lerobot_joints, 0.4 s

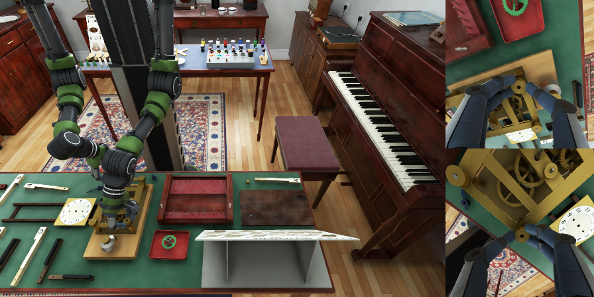R joints -19 0 88 36 -107 65, 389 -52 915, 0 1 -100, 75 -66 0, 15, tips 0 -15 145, 12 16 146, -12 18 146. L joints -16 12 73 9 -46 166, 584 67 915, 0 0 -100, 90 -43 0, 15, tips 0 17 146, 12 -15 146, -12 -16 146. Torso joints 817. Base. Camera 980 401 1655, -71 0 -71, 1 100 -1
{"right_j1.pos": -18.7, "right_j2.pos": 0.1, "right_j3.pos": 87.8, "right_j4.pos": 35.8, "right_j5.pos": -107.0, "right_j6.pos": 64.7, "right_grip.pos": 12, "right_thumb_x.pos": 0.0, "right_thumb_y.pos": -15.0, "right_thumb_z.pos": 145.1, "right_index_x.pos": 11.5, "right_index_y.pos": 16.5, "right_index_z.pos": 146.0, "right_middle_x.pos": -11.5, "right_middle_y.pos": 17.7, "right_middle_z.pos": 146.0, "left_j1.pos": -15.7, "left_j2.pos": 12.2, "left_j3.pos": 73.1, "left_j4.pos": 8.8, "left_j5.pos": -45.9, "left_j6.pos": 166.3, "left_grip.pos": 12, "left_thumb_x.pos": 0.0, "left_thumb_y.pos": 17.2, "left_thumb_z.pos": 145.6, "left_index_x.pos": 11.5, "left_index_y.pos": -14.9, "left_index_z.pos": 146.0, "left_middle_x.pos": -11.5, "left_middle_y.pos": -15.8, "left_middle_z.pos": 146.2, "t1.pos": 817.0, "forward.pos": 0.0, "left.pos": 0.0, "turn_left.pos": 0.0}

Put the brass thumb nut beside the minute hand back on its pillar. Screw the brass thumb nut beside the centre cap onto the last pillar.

{"right_j1.pos": -18.7, "right_j2.pos": 0.2, "right_j3.pos": 86.5, "right_j4.pos": 35.7, "right_j5.pos": -106.0, "right_j6.pos": 63.9, "right_grip.pos": 0, "right_thumb_x.pos": 0.0, "right_thumb_y.pos": -7.4, "right_thumb_z.pos": 142.6, "right_index_x.pos": 11.5, "right_index_y.pos": 9.7, "right_index_z.pos": 143.5, "right_middle_x.pos": -11.5, "right_middle_y.pos": 10.7, "right_middle_z.pos": 144.0, "left_j1.pos": -15.7, "left_j2.pos": 12.4, "left_j3.pos": 71.6, "left_j4.pos": 9.0, "left_j5.pos": -44.6, "left_j6.pos": 166.0, "left_grip.pos": 0, "left_thumb_x.pos": 0.0, "left_thumb_y.pos": 12.2, "left_thumb_z.pos": 143.6, "left_index_x.pos": 11.5, "left_index_y.pos": -11.9, "left_index_z.pos": 145.0, "left_middle_x.pos": -11.5, "left_middle_y.pos": -11.8, "left_middle_z.pos": 145.2, "t1.pos": 817.0, "forward.pos": 0.0, "left.pos": 0.1, "turn_left.pos": 0.0}
